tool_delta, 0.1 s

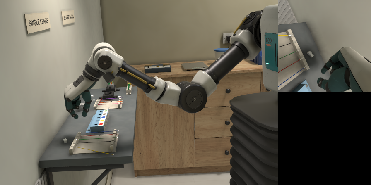R -225 342 963, -6 96 28, -92 6 -39, 4, tips 15 32 124, 16 59 125, 6 43 74, -10 40 66, -22 39 60. Base. Camera 1267, -2 28 96, 100 7 0

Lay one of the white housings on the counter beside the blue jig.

R516512495498505500501t500499500i499502500m500500500r500500500l501500499 B500500500
